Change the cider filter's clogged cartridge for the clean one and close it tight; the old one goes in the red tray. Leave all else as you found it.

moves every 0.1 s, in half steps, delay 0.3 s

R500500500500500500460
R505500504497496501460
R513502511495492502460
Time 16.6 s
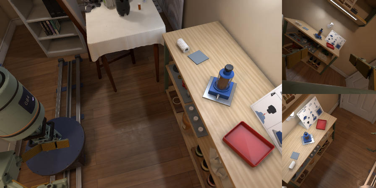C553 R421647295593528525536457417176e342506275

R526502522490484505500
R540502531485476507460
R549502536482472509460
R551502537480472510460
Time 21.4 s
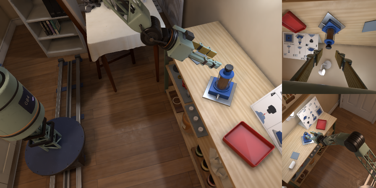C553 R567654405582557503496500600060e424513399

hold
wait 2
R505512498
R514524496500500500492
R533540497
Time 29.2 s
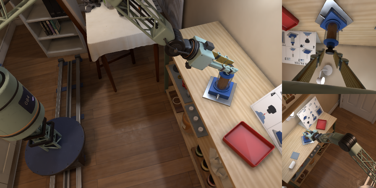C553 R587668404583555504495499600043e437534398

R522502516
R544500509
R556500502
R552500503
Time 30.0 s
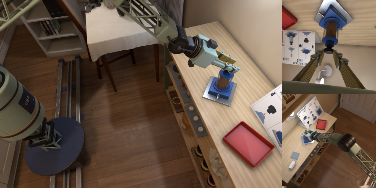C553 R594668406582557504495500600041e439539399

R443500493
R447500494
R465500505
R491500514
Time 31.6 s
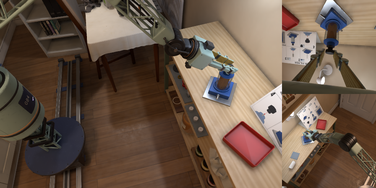C553 R588667404583555504495499600042e437535397

hold
R500500500500500500460
R500500500
hold
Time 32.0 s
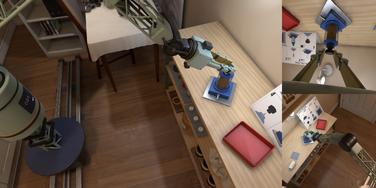C553 R588668405583556504495500600041e437535398

hold
hold
R501500498500494500500
R501500498500488500500
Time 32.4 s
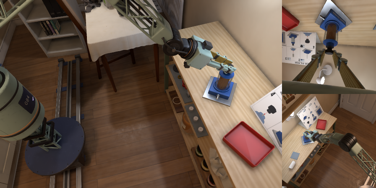C553 R588668405583556504495500600036e437535398

R501498498500484500500
R501498498500480500500
R499496497500478500500
R499496497502476501500
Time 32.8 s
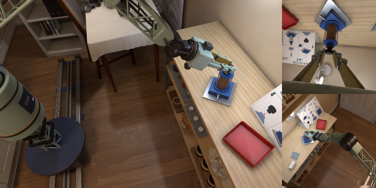C553 R588668405583556509490500599036e437535396

R501498498502474501500
R499498497502472501500
R499498497503474499500
R499498497503480499500
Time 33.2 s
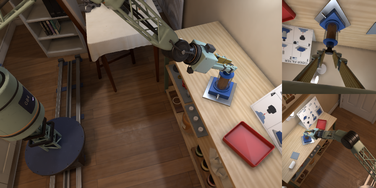C553 R588667405580556523472500596036e438536388

R501500498500488500500
R498498499500494500500
R498498499
hold
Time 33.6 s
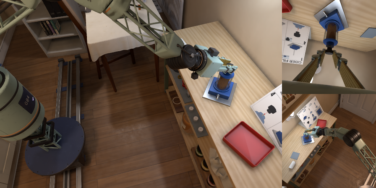C553 R588667404576556534460499591036e438538382

hold
R500492500
R500480500
R496470505
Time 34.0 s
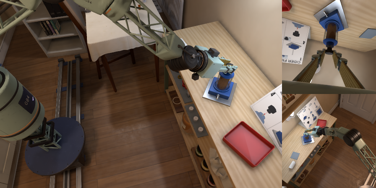C553 R588667404575556535458499591036e439539381

R492466512
R481474531504504501500
R467488552506506500500
R462508567507508498500
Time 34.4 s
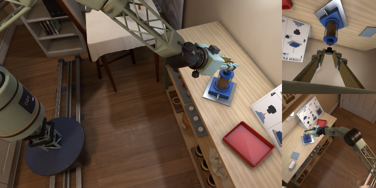C553 R587661405576555535458499591036e437534382

R459530570506510500500
R464558562504512501500
R471578547502514501500
R476592538499514502500
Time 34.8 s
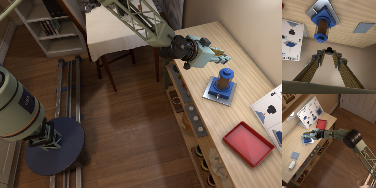C553 R581661416577554534463495593036e434530388

R477594535497516501500
R477592535495518502500
R479594535493518502500
R481590530491516501500
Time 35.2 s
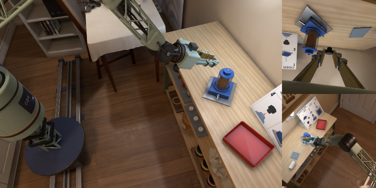C553 R574680427580554526474494596036e438538401

R486582521491512501500
R492564512
R498542506
R500518500500502500500
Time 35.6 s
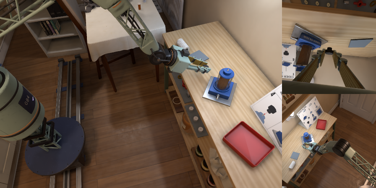C553 R570700433582556514484498599036e442550413

hold
hold
R500500500
hold
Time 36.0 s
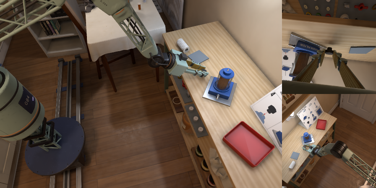C553 R569706434582556513485499599036e444555415

hold
R500508500
R500518500
R502524501
R501524503
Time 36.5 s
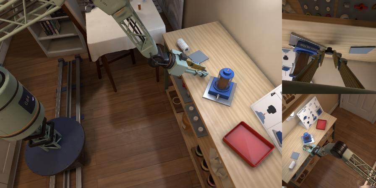C553 R569706434582556513485499599036e444555415

R499520502
R500514500
R500506500
R500502500
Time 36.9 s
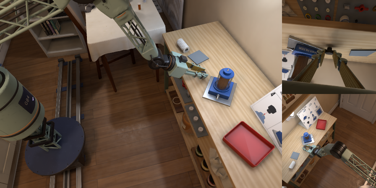C553 R570711434582556513485499599036e445560415

hold
hold
R500502500500500500524
hold
hold
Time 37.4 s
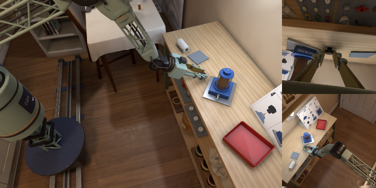C553 R569712434582556513485499599036e445560415

hold
hold
hold
R496494499
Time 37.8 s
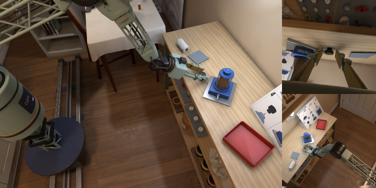C553 R569712434582556513485499599060e445561415

R488484498
R477464492500500500540
R470444483
R476428464499502502500
R492424442499506502500
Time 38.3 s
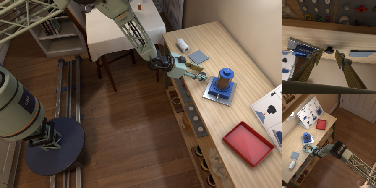C553 R567708434582556513485499599060e444556415

R508424427499508502500
R513424420499508502500
R515424420499508502500
R515432427500508500500
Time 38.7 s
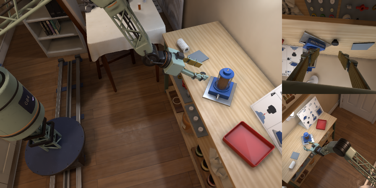C553 R564695425583556510488499599096e440545411

R514446441500506500500
R510462459500504500500
R504480476498504499500
hold
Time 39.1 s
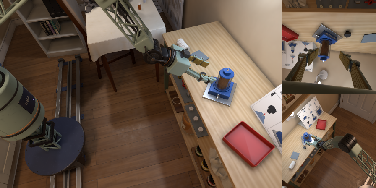C553 R567679408583556506494499600100e436533401

hold
hold
hold
hold
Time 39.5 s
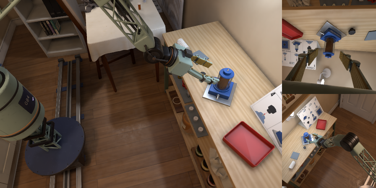C553 R568675404583556504495500600100e434529397

hold
R502498501
hold
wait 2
R508506501
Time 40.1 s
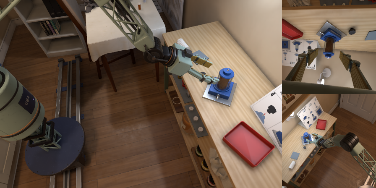C553 R568675404583556504495500600100e434529398

R521514501
R537528502
R550538502
R558542503
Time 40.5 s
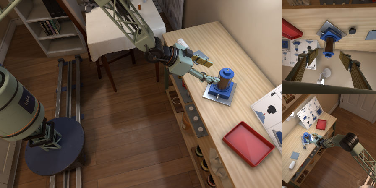C553 R571676404583556504495500600100e435531398

R556540502
R546530503
R534524501
R523516500
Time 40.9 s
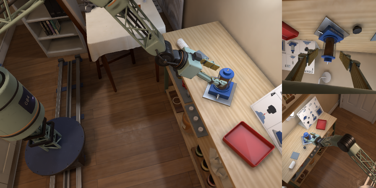C553 R581684405582556504495500600100e439540398

R517512500
R508508501
hold
R500500500
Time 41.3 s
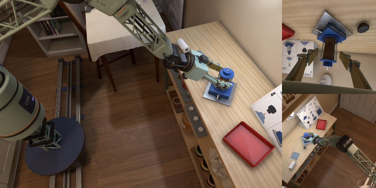C553 R588689405583556504495500600100e444550399

R500500500500500500460
R500500500500500500460
R500500500500500500460
R500500500500500500460
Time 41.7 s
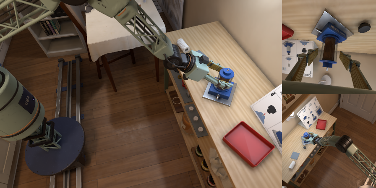C553 R589689405583556504495500600100e444551399

R500500500500500500460
R500500500500500500460
R500500500500500500490
R500500500500500500490
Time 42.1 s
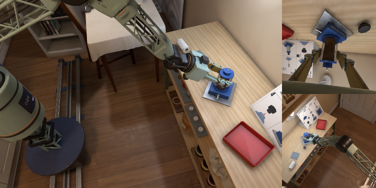C553 R589689405583556504496500600070e444551399

R500500500500500500490
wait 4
R500488500
R500476500
R500464500
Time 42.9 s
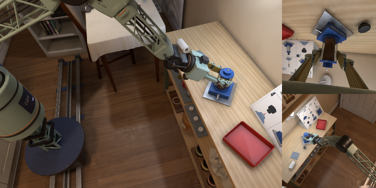C553 R589689405583556504495500600070e444551399

R500458500
R500444500
R500430500
R500418500
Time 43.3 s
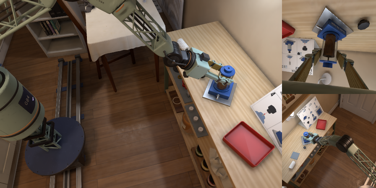C553 R589683405583556504496500600070e442546399

R500410500
R500406500
R501410503
R501426511
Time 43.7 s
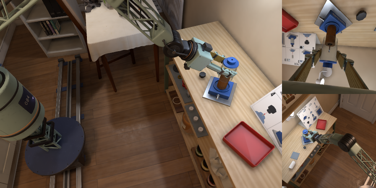C553 R589668405583556504496500600070e438537398

R502446526501498498500
R501472553501494496500
R501494577499492496500
R498518590499492496500
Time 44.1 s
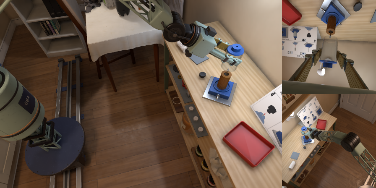C553 R589650407583556504495500600070e432525399

R499542589501492498500
R500564574501492498500
R499582557500494500500
R499590551502494501500
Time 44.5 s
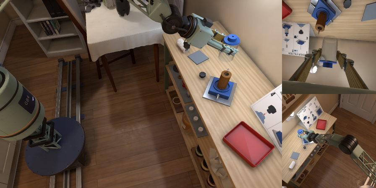C553 R588651424583555508490500599070e431524406

R498590548502494501500
R499590546500494500500
R500590544500494500500
R498586535
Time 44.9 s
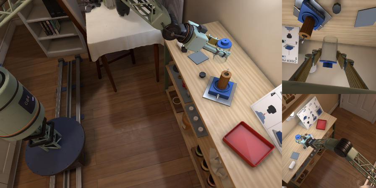C553 R588669436582555512486500599070e436536413

R498578525500498500500
R498556512
R499534502
R498514499
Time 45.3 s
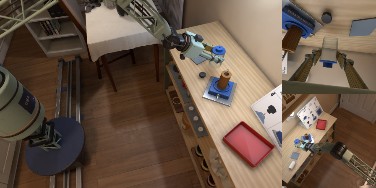C553 R588688445582556514483500599070e442551419

hold
hold
R501500498
hold
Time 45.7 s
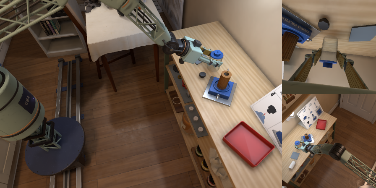C553 R588695446582556515483500598070e444558420

hold
R500508500
R500516500
R500524500
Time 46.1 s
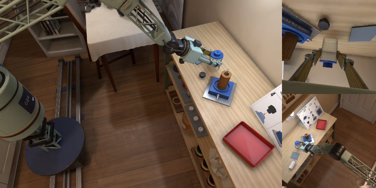C553 R588695446582556515483500598070e444558420

R498524499503500499500
R500520500
R500514500
R500506500
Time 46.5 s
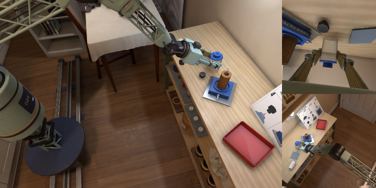C553 R588698446582556515483500598070e444560420

hold
hold
R500502500500500500530
hold
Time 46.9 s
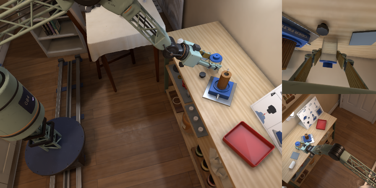C553 R588701446582555515482499598070e445563420

hold
hold
hold
hold
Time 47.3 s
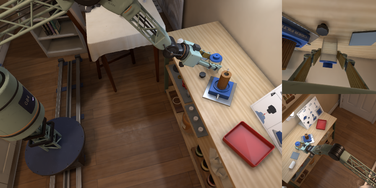C553 R588701446582556515482499598082e445563420

R494498498
R486492497
R472480495
R456466493
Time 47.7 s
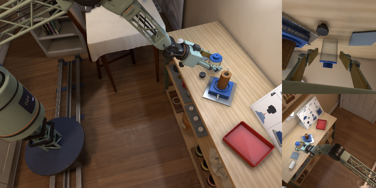C553 R588701446582555515482499598100e445563420

R443460489
R437456487
R441458473499502502476
R454458456499504502500
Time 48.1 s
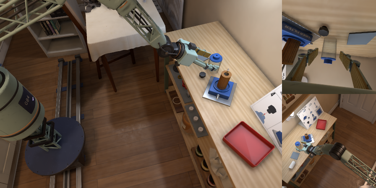C553 R579695444582555515483499598100e442552419

R472466435499506504500
R488470418499506504500
R496472408499508502500
R498470402499510502500
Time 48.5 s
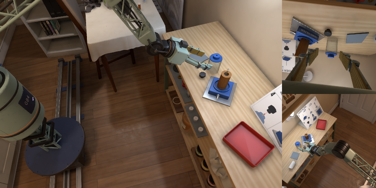C553 R569687437583555513485499599091e438542417

R497472410499510502500
R496476418499510502500
R499480436500508500500
R500486458
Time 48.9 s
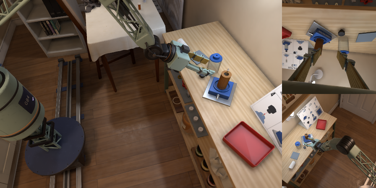C553 R568680417583556508491500600076e436534406

R500494477
hold
R501498498498502499500
hold
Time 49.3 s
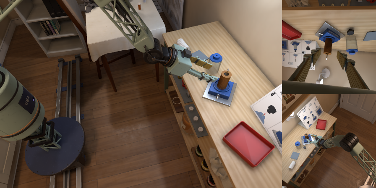C553 R568677405583556505494499600076e434530398

R500500500500502500500
hold
R504504501
R515510501
